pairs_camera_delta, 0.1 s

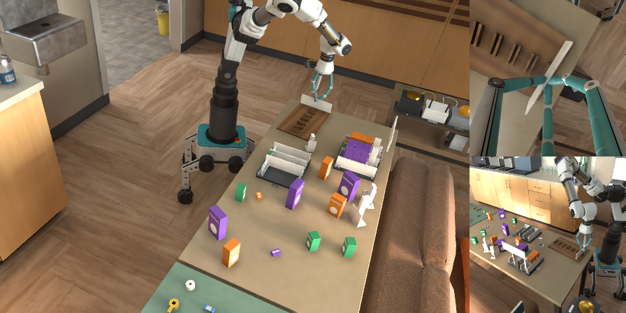R 386 -270 1843, -8 77 63, 51 -51 69, 0, tips 0 -8 198, 3 3 199, -4 3 199. Base. Camera 1781, 8 -77 -63

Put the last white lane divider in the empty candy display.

position x=+0 y=-39 z=-47 rotation rx=+0.1 ry=-0.4 rz=-0.3 grip=+25 thumb thumb_x=+0 thumb_y=+19 thumb_z=-8 index index_x=-24 index_y=-16 index_z=-13 middle middle_x=+24 middle_y=-14 middle_z=-13 | base forward=+0 left=+0 turn_left=+0.0
